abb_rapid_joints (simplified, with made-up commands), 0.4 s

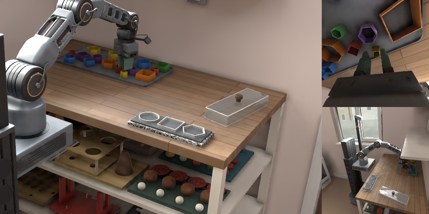R joints 1 49 65 0 66 17, 643 -10 58, 0 0 -100, -31 -95 0, 28. Torso joints 469. Base. Camera -1087 -1094 827, 80 42 -42, 49 -87 7
MoveAbsJ [0.9,49.3,64.7,-0.3,66.0,17.4], v10, fine, tool0;
g_MoveTo 27.5;
Set_torso [468.8];
Set_base [0.0,0.0,0.0];

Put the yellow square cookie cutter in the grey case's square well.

MoveAbsJ [1.0,51.5,65.4,-0.3,63.1,17.3], v80, fine, tool0;
g_MoveTo 22.5;
Set_base [0.1,0.0,0.0];
